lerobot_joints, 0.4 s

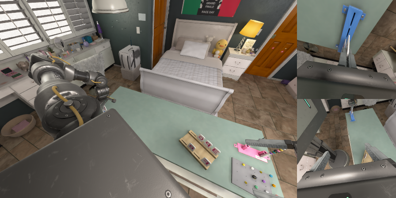R joints 81 43 -54 133 -65 29 -101, 348 -83 486, -27 72 -64, 91 41 8, 110. L joints 84 97 -123 101 -61 -23 -148, 183 700 149, -15 29 -95, -89 -46 0, 3. Torso joints 900. Base. Camera 102 60 796, 46 51 -72, 74 -67 0
{"right_j1.pos": 80.8, "right_j2.pos": 42.5, "right_j3.pos": -53.9, "right_j4.pos": 133.0, "right_j5.pos": -65.2, "right_j6.pos": 28.8, "right_j7.pos": -100.9, "right_grip.pos": 100, "left_j1.pos": 83.8, "left_j2.pos": 97.2, "left_j3.pos": -123.1, "left_j4.pos": 101.4, "left_j5.pos": -61.0, "left_j6.pos": -22.7, "left_j7.pos": -148.4, "left_grip.pos": 3, "t1.pos": 899.6, "forward.pos": 0.0, "left.pos": 0.0, "turn_left.pos": 0.0}

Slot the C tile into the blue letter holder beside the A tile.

{"right_j1.pos": 80.9, "right_j2.pos": 42.6, "right_j3.pos": -53.7, "right_j4.pos": 133.3, "right_j5.pos": -65.1, "right_j6.pos": 28.8, "right_j7.pos": -100.5, "right_grip.pos": 100, "left_j1.pos": 73.2, "left_j2.pos": 92.8, "left_j3.pos": -123.8, "left_j4.pos": 98.0, "left_j5.pos": -48.2, "left_j6.pos": -22.2, "left_j7.pos": -152.0, "left_grip.pos": 0, "t1.pos": 899.4, "forward.pos": 0.0, "left.pos": 0.0, "turn_left.pos": 0.0}
